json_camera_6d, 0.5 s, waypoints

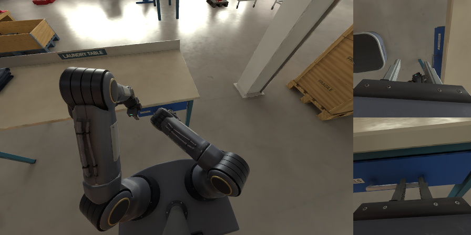R -72 -56 1041, -18 -56 81, 98 -17 10, 29. L -257 -22 780, -2 42 91, -2 -91 42, 54. Base. Head -12 57. Camera 1568, 0 -54 -84
{"right": {"position": [-0.072, -0.056, 1.041], "rotation": [-0.078, -0.810, -0.581, 0.981, -0.165, 0.100], "gripper": 0.029}, "left": {"position": [-0.257, -0.022, 0.780], "rotation": [-1.000, 0.009, -0.028, -0.020, -0.907, 0.421], "gripper": 0.054}, "base": [0.000, 0.000, 0.000], "head": [-0.202, 1.002]}

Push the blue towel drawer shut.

{"right": {"position": [-0.017, -0.028, 0.961], "rotation": [-0.123, -0.930, -0.345, 0.981, -0.165, 0.097], "gripper": 0.064}, "left": {"position": [-0.271, -0.021, 0.767], "rotation": [-1.000, 0.009, -0.027, -0.020, -0.907, 0.422], "gripper": 0.076}, "base": [0.000, 0.000, 0.000], "head": [-0.202, 1.002]}
